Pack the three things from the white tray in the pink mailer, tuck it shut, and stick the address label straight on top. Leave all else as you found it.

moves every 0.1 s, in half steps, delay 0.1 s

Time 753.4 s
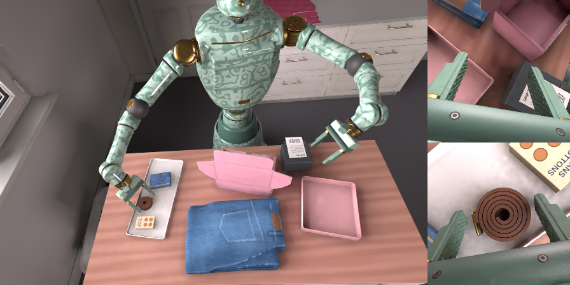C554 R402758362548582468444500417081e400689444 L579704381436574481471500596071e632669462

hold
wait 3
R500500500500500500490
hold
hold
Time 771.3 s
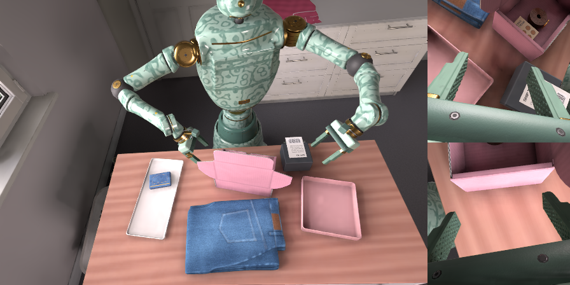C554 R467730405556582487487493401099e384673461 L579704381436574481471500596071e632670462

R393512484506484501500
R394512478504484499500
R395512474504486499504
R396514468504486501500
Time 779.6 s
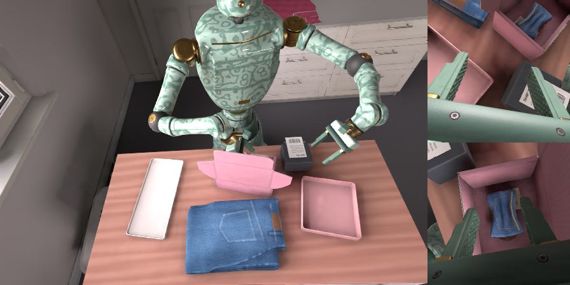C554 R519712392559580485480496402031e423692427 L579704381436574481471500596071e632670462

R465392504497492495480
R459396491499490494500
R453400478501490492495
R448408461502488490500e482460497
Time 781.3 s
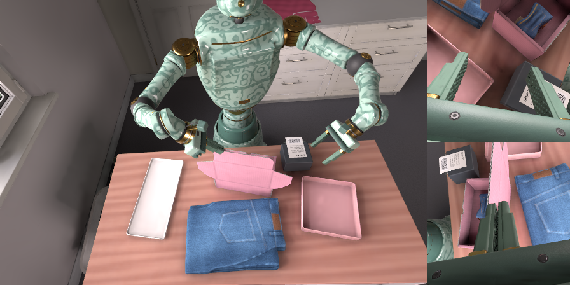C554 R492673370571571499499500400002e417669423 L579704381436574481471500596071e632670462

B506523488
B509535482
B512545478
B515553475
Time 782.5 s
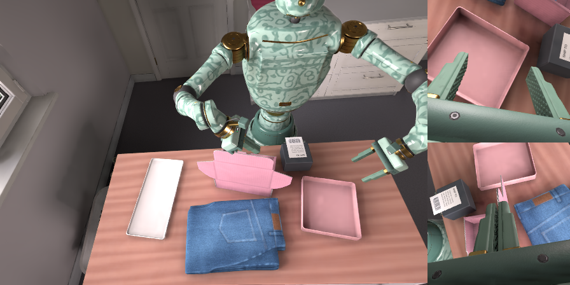C554 R524673368569571485478500402002e462669435 L611704361433574494492500600071e681670428

B505519491
B502508496
hold
hold
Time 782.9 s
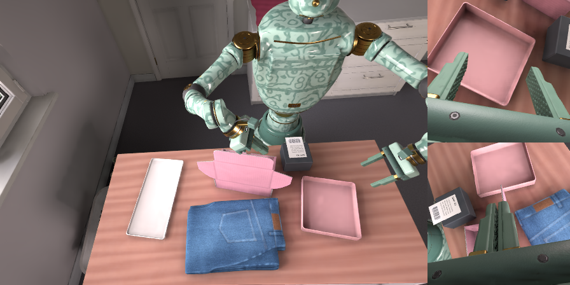C554 R528673367569571483476500403002e466669435 L615704358433574496494500600071e684670425

hold
hold
hold
hold
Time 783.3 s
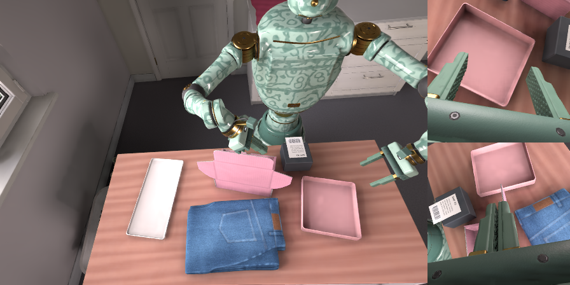C554 R528673367569571483476500403002e466669435 L615704358433574496494500600071e684670425

L475496502500504498500
L447494503499508494500
L418492504499512492500
L402490505500514490485
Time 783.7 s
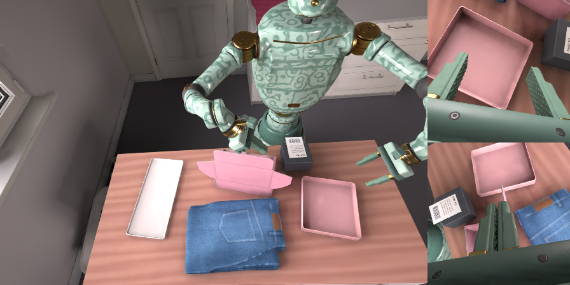C554 R528673367569571483476500403002e466669435 L607703358435576498498501600071e678668421

L395490506500516488500
L393490506498516487482
L396490504498516489500
L395490506498516489500
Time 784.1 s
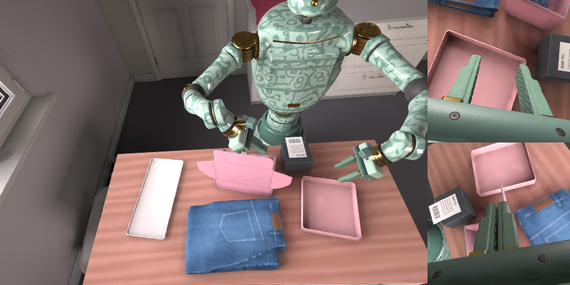C554 R527673367569571483476500403002e466669435 L588702359441581505508500600041e664665414

L395488506498516489500
L398488505498514489500
L414490503497512491500
L438494504499508494500
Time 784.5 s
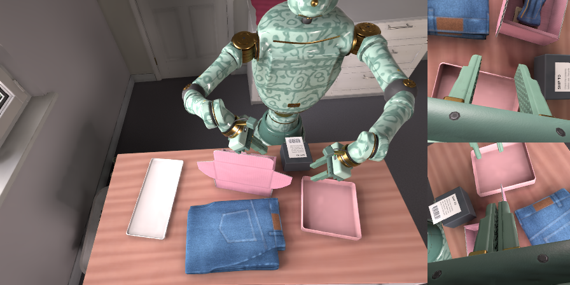C554 R527673367569571483476500403002e466669435 L566700360449585510520500598041e641659410

L469496503
L490498500
hold
hold
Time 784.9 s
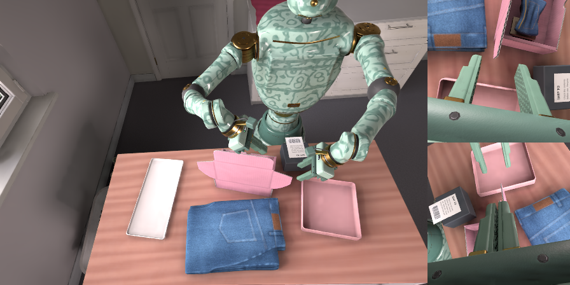C554 R527673367569571483476500403002e466669435 L557699361452587512523500597041e629657411

hold
hold
L502498502
hold
L502498502
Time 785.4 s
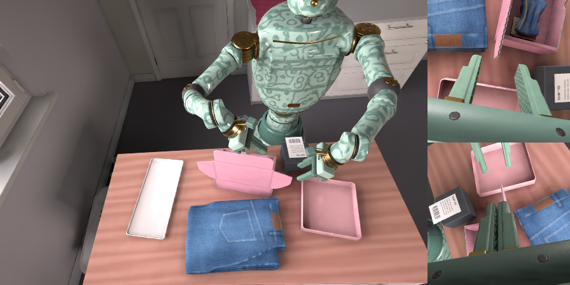C554 R527673367569571483476500403002e466669435 L557699361451587512523500597041e630657411

hold
hold
hold
L487518504500502500494
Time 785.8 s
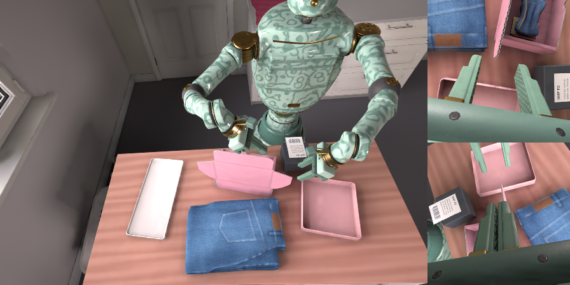C554 R527673367569571483476500403002e466669435 L558699361451587512523500597041e630657411

R500500500 L475540506500502500486
R503508496 L466554506
R506516491 L466554506498500500495
R508520489 L470548507
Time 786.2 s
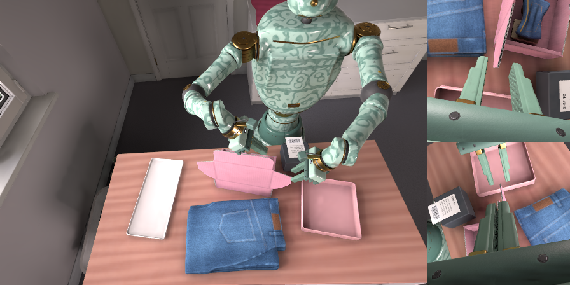C554 R528674367569571483476500403002e466669435 L552707362452587512524500597022e625661412

R508520489 L477538506
R506522491 L487522506
R503522494 L493510503500498500478
R502522498
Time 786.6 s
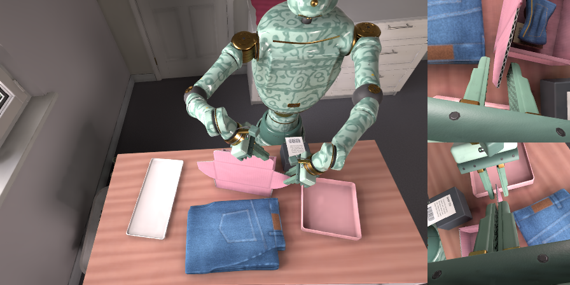C554 R529679364569571484476501403002e467671434 L548714363452587512524500597008e620665413

R502524502 L500500502500500500500
R502528511
R506532523
R509536540 L500500500
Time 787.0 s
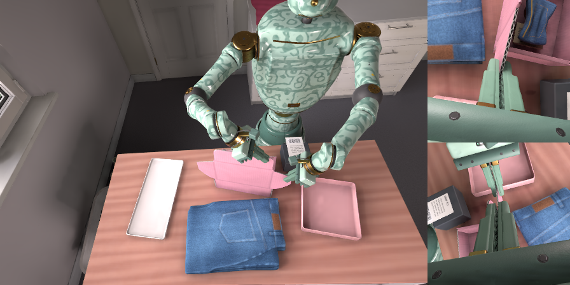C554 R530684365569571483476500403002e467674436 L548714363451587512524500597002e620665413

R512526551
R513528555
R512538551
R509544540
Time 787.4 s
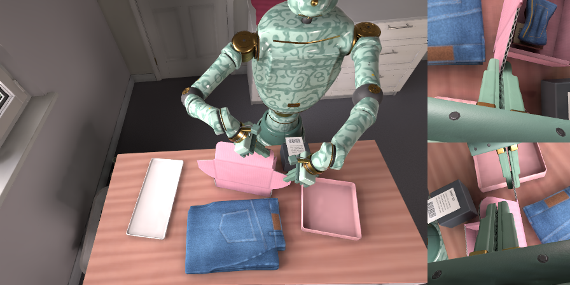C554 R532691376569570482476500403001e461681444 L548714363451587511525501597002e620665413

R506550534
R504556523
R502560513
R500556500
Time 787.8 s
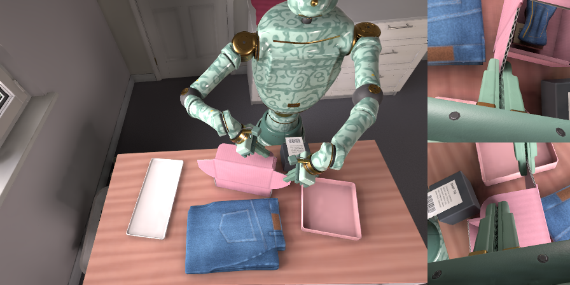C554 R533700380569570483476500403002e460685448 L548714363451587511525501597002e620665413

R497550491
R497532491
R498516498502500502500
hold
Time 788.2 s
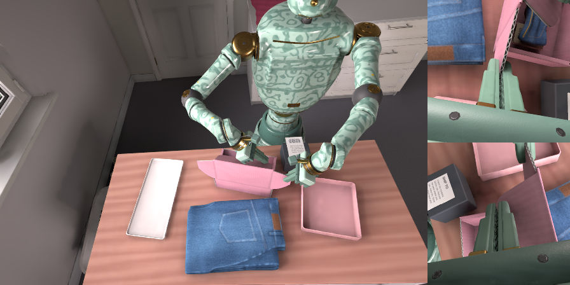C554 R533708379569570483476500403002e460688450 L548714363451587511524501597002e620665413

hold
R495476503
R487446506e494482497
R477418506
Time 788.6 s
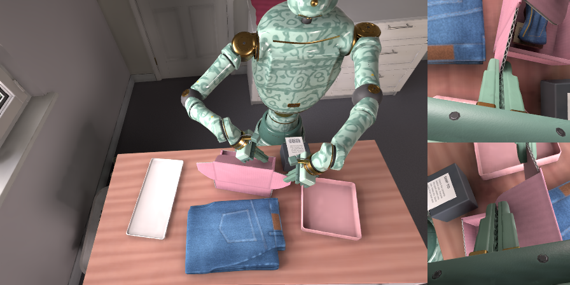C554 R532705380569571483476500403002e460688449 L548714363452587511523500597002e620665413

R466406508500500502507
R441416510501500506500
R415442508502500511507
R398472503504500513500
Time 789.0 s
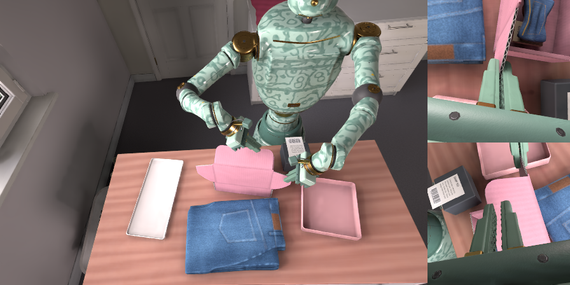C554 R520687382566574484476500403015e455676451 L548714363452587511524500597002e620665413

R391496499504500515506
R387506499503500517500
R386510501505500517507
R388516501505500515500
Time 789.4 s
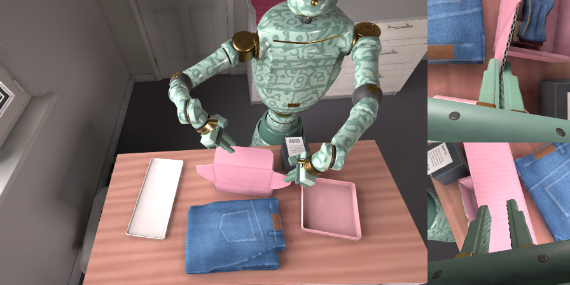C554 R499687381558580485476500403028e451670455 L548714363452587512524500597002e620665413

R392524502504500515510
R398538505502500513500
R407550508502500511506
R429554510
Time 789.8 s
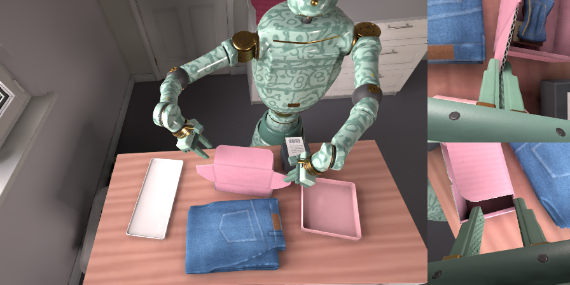C554 R474695382550586488476500403044e448666459 L548714363452587512524500597002e620665413

R454546508
R479528504500500502500
R493510503
hold
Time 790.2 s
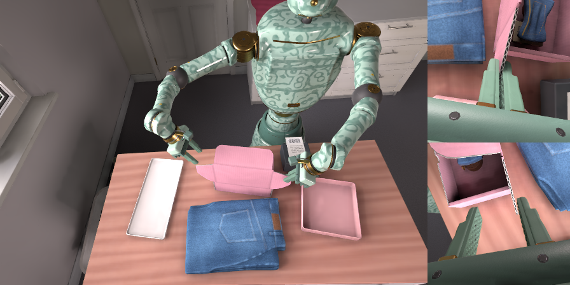C554 R467702383549586488476500403044e447667461 L548714363452587512524500597002e620665413

hold
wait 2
Re503514494
Re507528493
Re510534492
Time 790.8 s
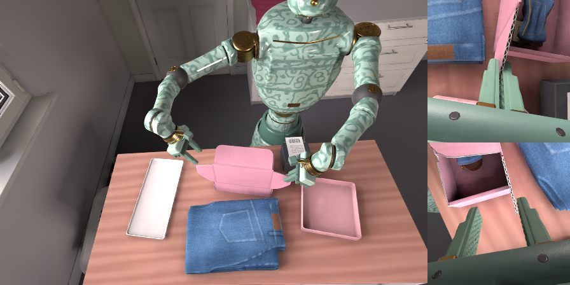C554 R467702383549586488476500403044e448670461 L548714363452587512524500597002e620665413

Re510530492
Re510528490
Re512528490
hold
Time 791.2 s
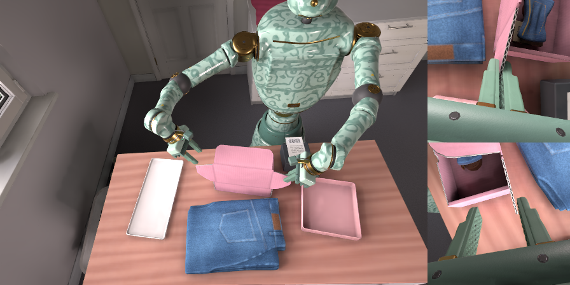C554 R467702383549586488476500403044e450676459 L548714363452587512524500597002e620665413

Re505508495
hold
hold
R502512490500496502494
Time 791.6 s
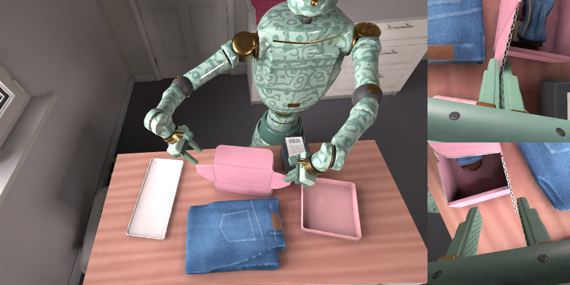C554 R467702383549586488476500403044e451677458 L548714363452587512524500597002e620665413

R502528478500492500484
R504542476500492500500
R505550483500494500494
R506546491
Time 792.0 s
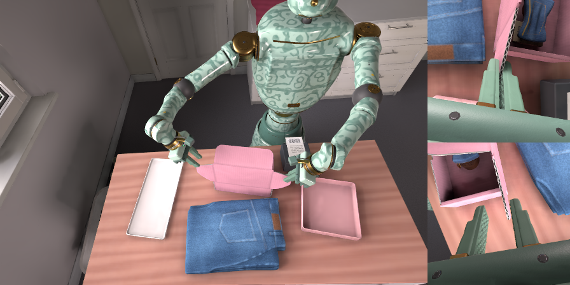C554 R468708379549587491481500402022e454679454 L548714363452587512524500597002e620665413

R507536497
R504522499
R502508500
hold
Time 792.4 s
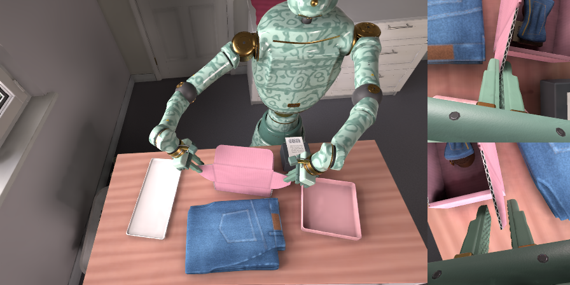C554 R469715378549586491482500402022e455681453 L548714363452587512524500597002e620665413

hold
hold
R500500500500500500478
hold
hold
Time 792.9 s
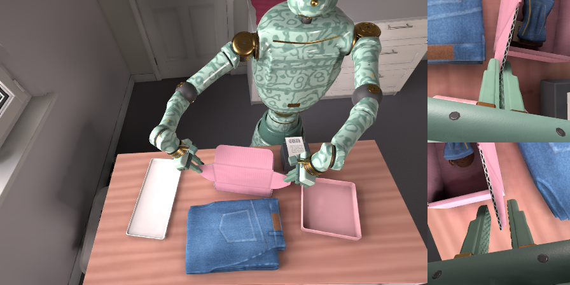C554 R469715378549587491481500402010e455681454 L548714363452587512524500597002e620665413

R502498502
hold
hold
hold
R503498507500504500507 L500500502500494500507
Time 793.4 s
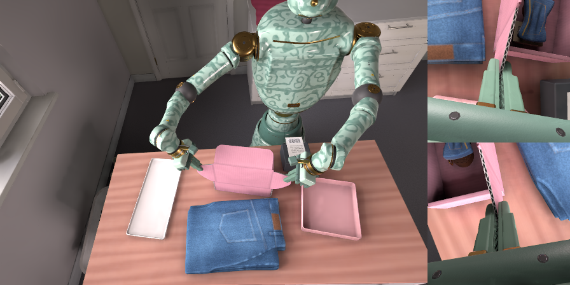C554 R469715378549587491481500402002e455682454 L548714363452587512524500597002e620665413

R504498513500508500500e495516517 L501500506500488500500
R504498521500514500500 L501500508500486500500
R508500526500524500500 L502500511500486500500
R511500532500538500500 L502500514500474500500
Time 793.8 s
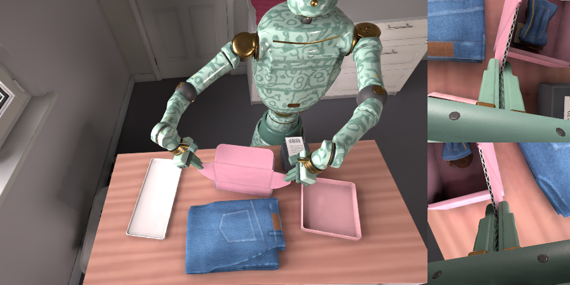C554 R470715381548587486473500404003e453686460 L548714364451587508516500599003e626666412

R514500539502552500500 L501500520500460500500
R518498538502562500500e498544573 L500500526502448500500
R521500532502568500500e507550562 L497500530502440500500e545512500
R524502526502568500500e516550547 L493502529500434500500
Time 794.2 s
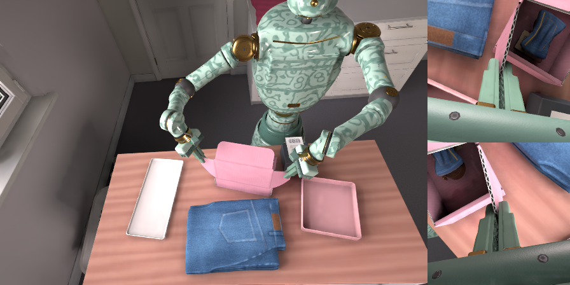C554 R473715389539587468438499422003e452694475 L548714368451587492485500599003e638668411

R525502521502570498500e514538539 L489502529500432500500
R526502515500570498500e503512531 L485502526502432500500
R527502511500566498500e490490521 L482502523502432498500
R527500507500564498500e483472507 L480502521500434498500
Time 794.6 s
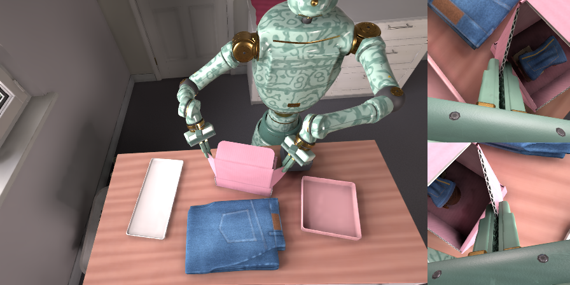C554 R477715393521587455410499457003e453699482 L546714373458586472445500583003e638668411

R526500504500560498500e481464493 L481500517502438500500
R526500502502552490500e486470487 L479500515507448509500
R526500500502542478500e492480490 L478500512511458518500
R527498499508534467500e496490489 L476500510520466526507e489510502
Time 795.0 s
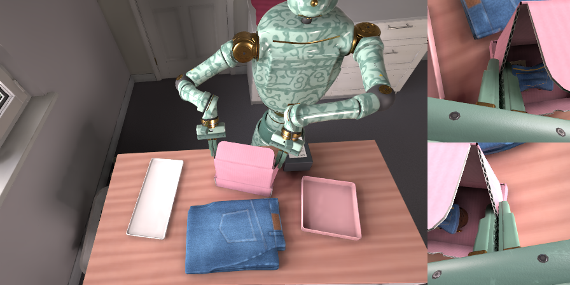C554 R483715394501586449400503502003e449692481 L542714377473586458412496548003e628666412

R527498497514528456510e504506487 L476498510531472530510
R521498498524516445505e513518484 L480500509546484536505
R516498499529504438500e517524483 L487498506556496540500
R514496502531498436503e516520480 L492498509558502539503
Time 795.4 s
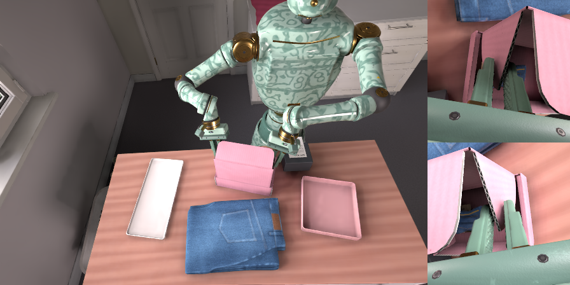C554 R487715393517589457406528520012e450693479 L538714379463588471409472529012e628670412

R511498508530498442504e513518482 L496500511555502536504
R507504516517498460500 L501506518536502527500
R508512524502498478500 L504514525513502518500
R511524532481500491500 L509526532487500516500
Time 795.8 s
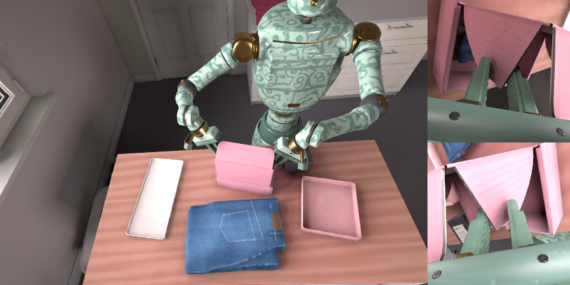C554 R489715395551582474422557527022e452696476 L537714382443582503419443515022e632679413

R512534539465500500500 L510538536469500517500
R509544540456496509500 L514546537457504515500
R504548535453494514507 L512552535454506510507
R501548529457494513500e561558594 L511550528458506509500
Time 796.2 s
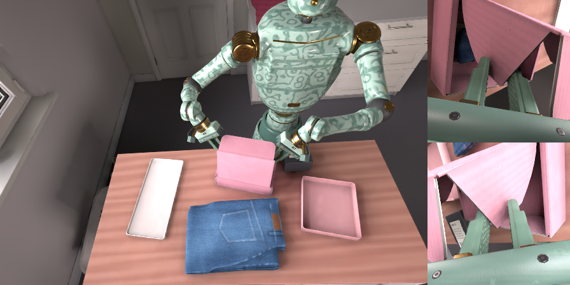C554 R492722403551573455421561509022e460709498 L539721390434573486427440532022e646692418

R502542525463496512500 L508544524464506508500
R501528516472500507500 L505532515472504507500
R502518511481500503500 L502520511481502505500
R501508504492500501500 L501510506
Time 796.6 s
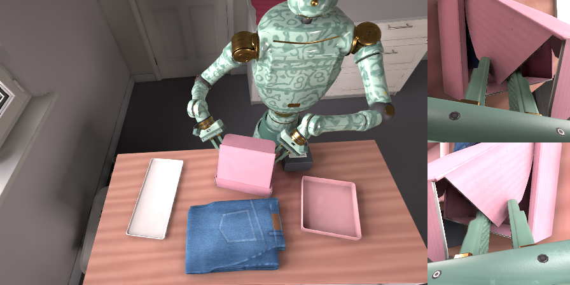C554 R492730407547564439416554493022e471717510 L540729394429564471431446548022e651700423

hold
R500498500 L502502502500500502507
hold
R500498500
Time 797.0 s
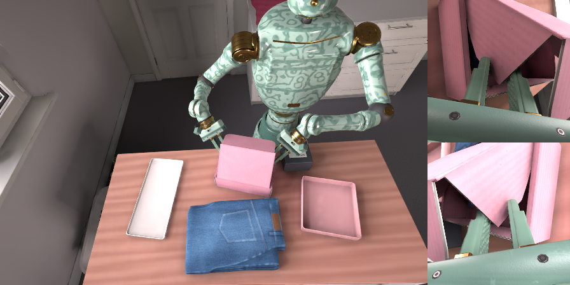C554 R492730408546564438416553492022e471717511 L540729394429563469431447549022e651701424

hold
hold
R500498500500500498509 L502504500502502500510
L506502499502502500508
L519488505
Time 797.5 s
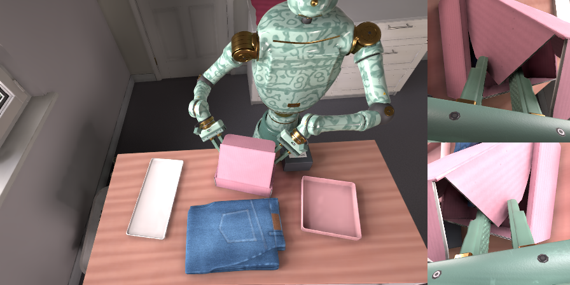C554 R492730408546564438416553492022e471717511 L541730394429564470431447549032e651701424

L534470514500500502497
L548458516498502500500
L553452513494506497500
L550436505485518493500
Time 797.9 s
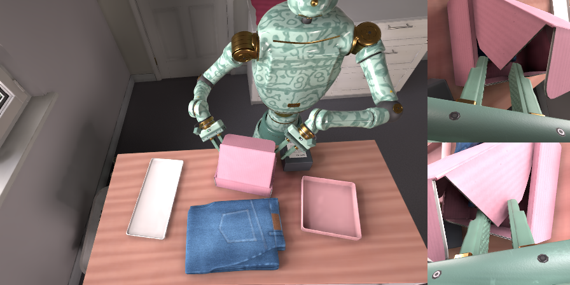C554 R492730408546563438416554492022e471717511 L550722397429563470432448551027e661697424

L538420501474532487507
L509412497467542482500
L478414496461548479509
L456422498459550479500
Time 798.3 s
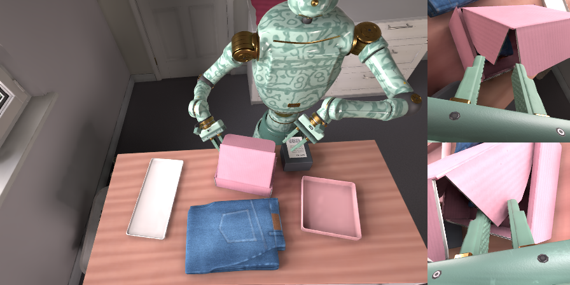C554 R492730408546563438416554492022e471717511 L553705397429565475445470578040e664680417

L442434504459548479509
L425456511459546479500
L407476518461546481508
L397492523465544482500
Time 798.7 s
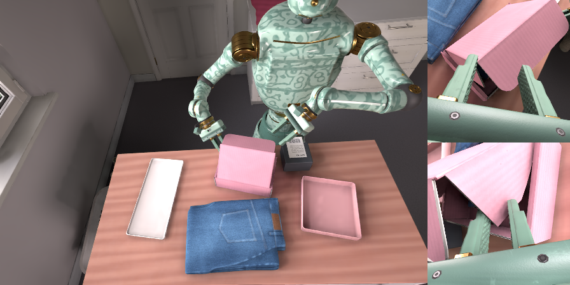C554 R492730408546564438416554492022e471717511 L538695399431569479474503597057e648665411

L395500522466542484507
L394504524466540484500
L394506524466538484506
L396514525468536486500
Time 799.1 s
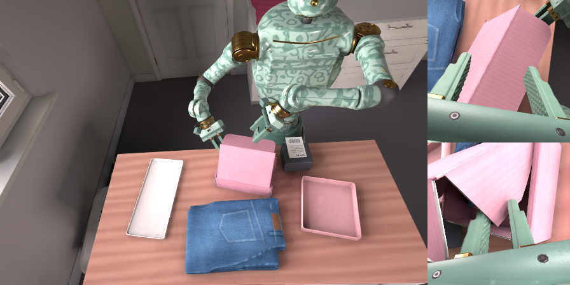C554 R492730408546564438416554492022e471717511 L518696403434573482502526597070e630659411

L404524524474530487500
L424530519481522491500
L447530515489512496500
L472520507494506499500
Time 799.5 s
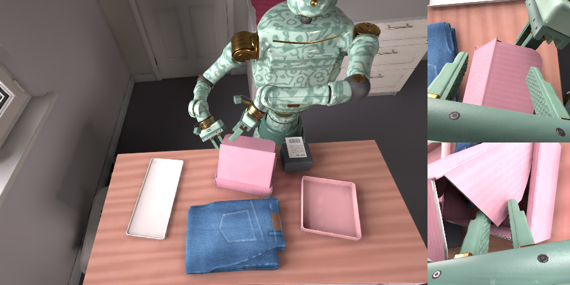C554 R492730408546564438416554492022e471717511 L500701408437576482524541588070e608657417

hold
L500500500
hold
R502500500500500500506 L500502500
L503508496
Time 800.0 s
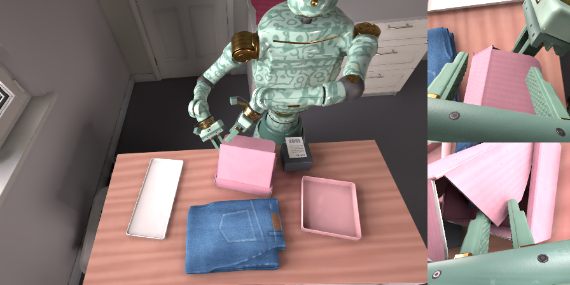C554 R492730408546563438416554492022e471717511 L497703409437575482525542587070e605658418

L505514495500498500497
R500500500498498498507 L505522495
R500500500498500498510 L502526498
R498502500500500498500 L500518500
